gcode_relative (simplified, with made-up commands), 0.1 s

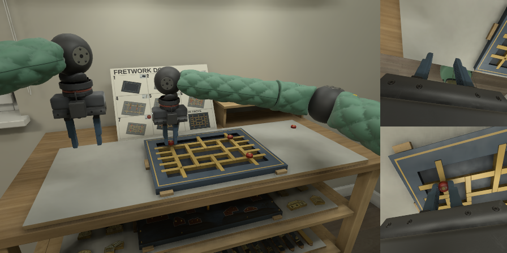R 784 111 57, 0 0 -100, -1 -100 0, 20. L 645 351 156, 0 0 -100, -1 -100 0, 45. Base. Camera 65 253 416, 88 -26 -39, -29 -96 -1

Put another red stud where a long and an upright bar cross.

T1 G91 G1 X0.5 Y0.0 Z-2.0 A0.0 B0.0 C0.0 S0.0
